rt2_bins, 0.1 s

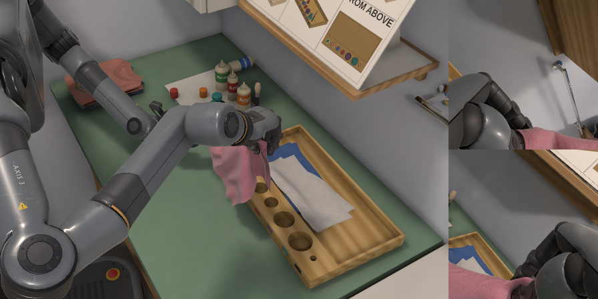R 532 -204 268, 20 14 -97, 82 51 24, 0, tips 15 38 124, 24 51 125, 6 50 125, -13 48 121. L 493 -67 160, 21 -96 20, -98 -21 0, 0, tips 13 -43 123, 24 -49 124, 6 -51 125, -13 -48 121. Camera 261 -930 991, 19 70 -69, 96 -27 -1

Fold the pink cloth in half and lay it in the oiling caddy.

0 128 128 128 128 128 128 255 128 128 128 128 128 128 128 128 128 128 128 128 128 129 132 129 126 124 255 128 128 128 128 128 128 128 128 128 128 128 128
